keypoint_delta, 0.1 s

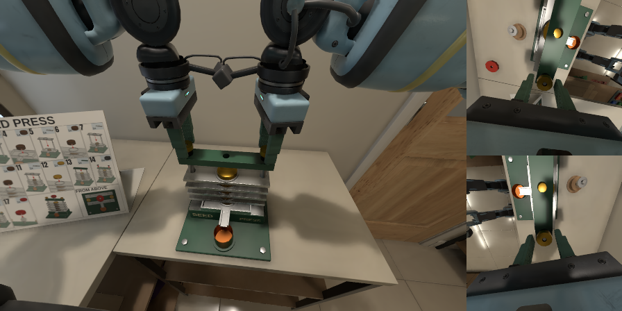R 68 201 241, 0 100 0, -10 0 100, 41. L -100 202 258, 0 100 0, -7 0 -100, 41. Base. Head 5 42. Camera 450, 0 67 74, 100 0 0

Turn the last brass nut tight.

R500500499526500509474500491 L500500500527500504473500496 B500500500
